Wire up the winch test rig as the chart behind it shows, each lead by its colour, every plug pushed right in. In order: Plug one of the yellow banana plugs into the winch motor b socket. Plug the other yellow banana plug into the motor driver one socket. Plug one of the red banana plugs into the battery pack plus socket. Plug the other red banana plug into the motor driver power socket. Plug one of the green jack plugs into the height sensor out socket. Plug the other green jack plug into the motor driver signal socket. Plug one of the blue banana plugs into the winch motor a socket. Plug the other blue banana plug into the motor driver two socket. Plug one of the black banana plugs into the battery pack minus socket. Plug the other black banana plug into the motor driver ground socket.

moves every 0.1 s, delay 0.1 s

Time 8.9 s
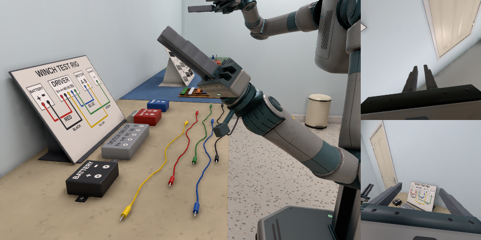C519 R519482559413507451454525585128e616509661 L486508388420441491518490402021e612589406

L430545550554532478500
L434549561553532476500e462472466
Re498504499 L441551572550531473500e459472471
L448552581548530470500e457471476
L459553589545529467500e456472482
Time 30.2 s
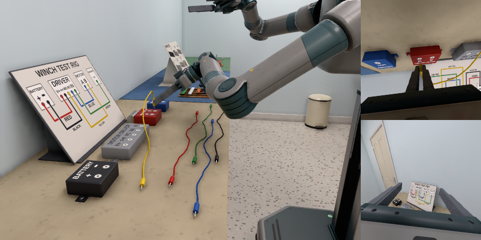C519 R519482560413507451454525585128e615509661 L475579532421561507492500400010e541552444

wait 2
L501499499
L502500499
L503500499499500499500e498496502
L503502499
L502504499
L501509499
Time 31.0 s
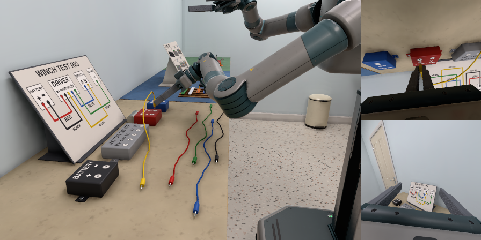C519 R519482560413507451454525585128e616509661 L475580532421561506492500400010e541551445

L501513499
L501515499
L501517499
L500518499
L501517499
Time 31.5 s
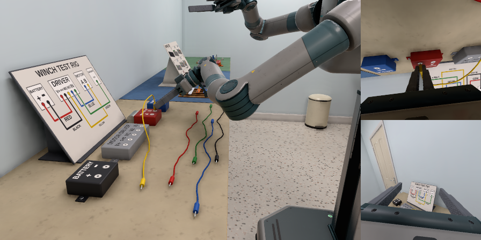C519 R519482559413507451454525585128e616509661 L475584532420560506492500400010e543553445

L501517499
L501513499
hold
hold
L501510499
L501507499
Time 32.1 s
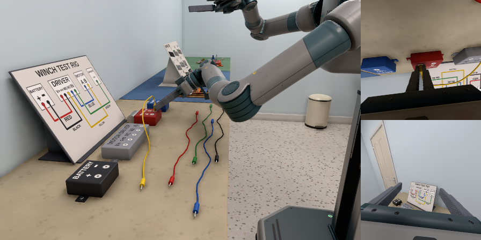C519 R519482559413507451454525585128e615509661 L475585532419559506492500400010e543554445

L501503499
L501499499
L501498499e496495501
hold
hold
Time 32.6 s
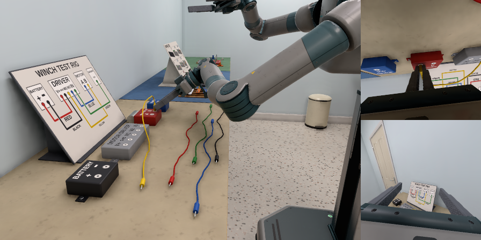C519 R519482560413507451454525585128e615509661 L475585532421561506492499400010e542553445

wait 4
L501497499
hold
hold
L501497499500500500511
hold
hold
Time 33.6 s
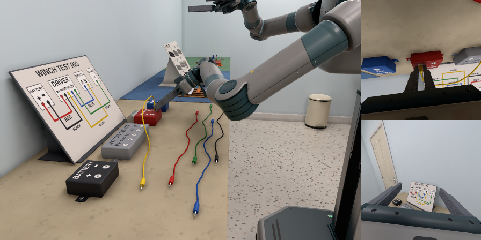C519 R519482560413507451454525585128e616509661 L475584532421562506492500400021e542553445

hold
L502499498
R501499498 L504497498
L510490498
L518480498
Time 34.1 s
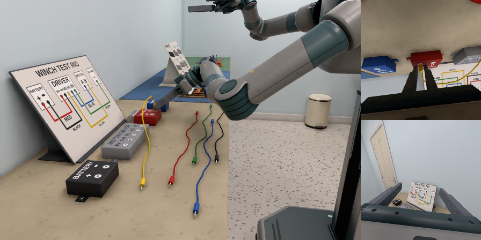C519 R519482560413507451454525585128e615509661 L476584532422562506492499400021e542553445

L526468497
L531455495e492488502
L530451490496500500500
L525454482491500500500
L516466469483502499500
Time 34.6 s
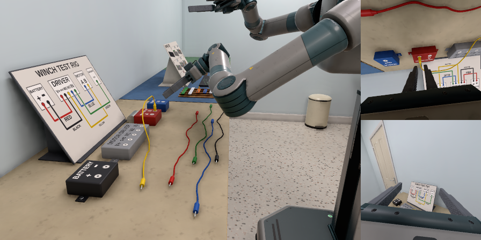C519 R519482559413507451454525585128e615509661 L486570530421562506491498400021e540550444

L505482453474503496500
L497496437465505493500e483468478
L492505425458506488500e479455471
L489509415454508483500e474434464
L488511408453510478500e474418462
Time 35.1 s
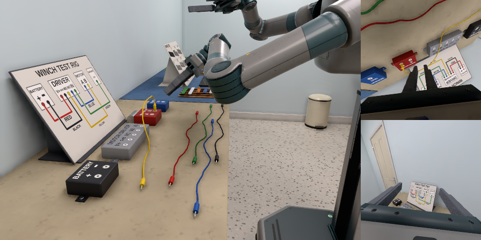C519 R519482559413507451454525585128e615509661 L486566506427566481481454414021e532534436

L489511402453511472500e478410460
L490512399456512466500e484408465
L490512398461512461500e491413469
L491512399466512458500e498432470
L491511401472513455500e505454466
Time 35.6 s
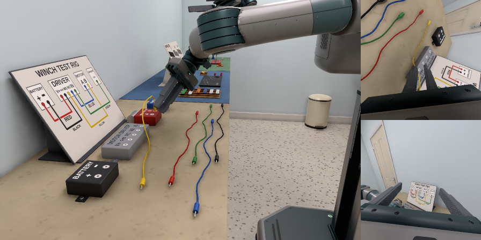C519 R519482559413507451454525585128e616509661 L482571472448571452446430454021e526505424

L492512403478515453500e509474464
L492512407484516453500e510485466
L493513412489517454500
L494514420494516459500
L495516430498514466500
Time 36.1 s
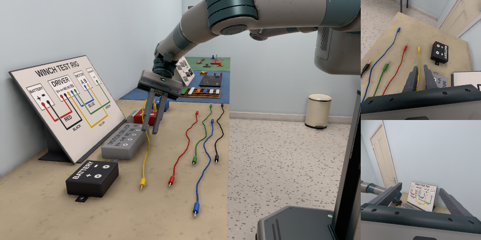C519 R519482559413507451454525585128e615510661 L478577431488577438404475488021e530493407

L496519441500511475500
L498522453501507484500
L500523464501504491500
L500520475
L501515483500502498500
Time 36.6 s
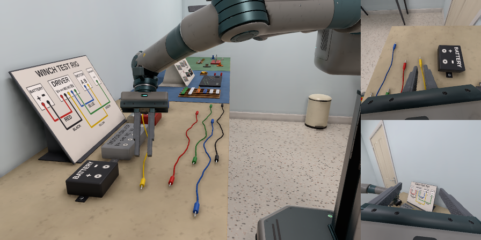C519 R519482559413507451454525585128e615510661 L476586413501579439400500498021e532497401

L501509491
L501505496
hold
hold
hold
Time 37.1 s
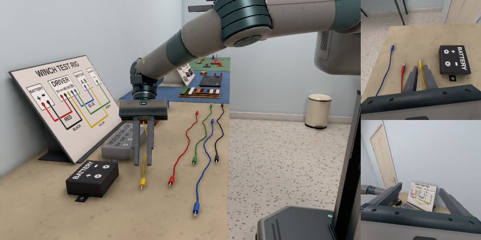C519 R519482559413507451454525585128e615510661 L476588410501579439400500499021e533498400

L501499500
hold
hold
L501500501
hold
hold
L501499500
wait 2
L501500498
L502503495
L502509490499501501500
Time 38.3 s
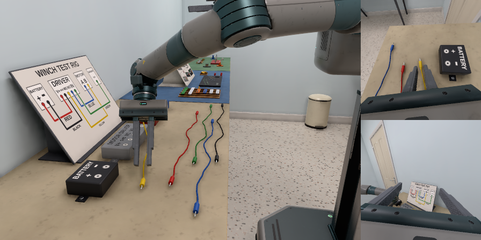C519 R519482559413507451454525585128e615510661 L476589410501579439400500499021e533499400

L503515485
L502518483
L502518484500501500500
L501514488
L501508493
